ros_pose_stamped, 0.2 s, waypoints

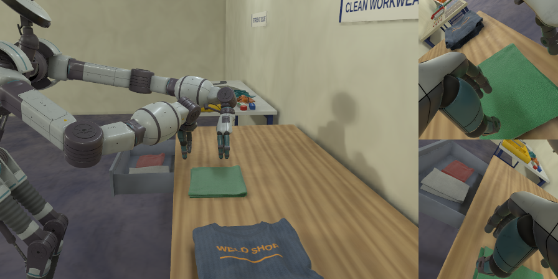R 741 -37 901, -1 4 -100, 8 100 4, 52, tips 21 22 153, 30 94 154, 6 94 154. L 908 -49 900, -1 -3 -100, 7 100 -3, 51, tips 21 -22 154, 30 -94 155, 6 -94 155. Base. Camera 754 -1564 1417, 6 96 -29, 100 -6 0
right_pose: {position: {x: 0.7414, y: -0.0368, z: 0.9010}, orientation: {x: -0.038, y: -0.999, z: -0.018, w: 0.004}}
right_gripper: {position: 0.0519}
right_thumb: {thumb_x: 0.0210, thumb_y: 0.0219, thumb_z: 0.1533}
right_index: {index_x: 0.0298, index_y: 0.0942, index_z: 0.1545}
right_middle: {middle_x: 0.0060, middle_y: 0.0941, middle_z: 0.1543}
left_pose: {position: {x: 0.9078, y: -0.0493, z: 0.9001}, orientation: {x: -0.036, y: -0.999, z: 0.017, w: 0.003}}
left_gripper: {position: 0.0514}
left_thumb: {thumb_x: 0.0214, thumb_y: -0.0224, thumb_z: 0.1536}
left_index: {index_x: 0.0300, index_y: -0.0942, index_z: 0.1549}
left_middle: {middle_x: 0.0055, middle_y: -0.0942, middle_z: 0.1547}
base: {forward: 0.0000, left: 0.0000, turn_left: 0.000}

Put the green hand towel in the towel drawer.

right_pose: {position: {x: 0.7414, y: -0.0363, z: 0.9011}, orientation: {x: -0.038, y: -0.999, z: -0.017, w: 0.004}}
right_gripper: {position: 0.0521}
right_thumb: {thumb_x: 0.0212, thumb_y: 0.0216, thumb_z: 0.1533}
right_index: {index_x: 0.0298, index_y: 0.0945, index_z: 0.1544}
right_middle: {middle_x: 0.0060, middle_y: 0.0939, middle_z: 0.1542}
left_pose: {position: {x: 0.9078, y: -0.0487, z: 0.9000}, orientation: {x: -0.036, y: -0.999, z: 0.018, w: 0.002}}
left_gripper: {position: 0.0516}
left_thumb: {thumb_x: 0.0216, thumb_y: -0.0230, thumb_z: 0.1536}
left_index: {index_x: 0.0299, index_y: -0.0942, index_z: 0.1549}
left_middle: {middle_x: 0.0056, middle_y: -0.0942, middle_z: 0.1547}
base: {forward: 0.0100, left: -0.0270, turn_left: -0.002}
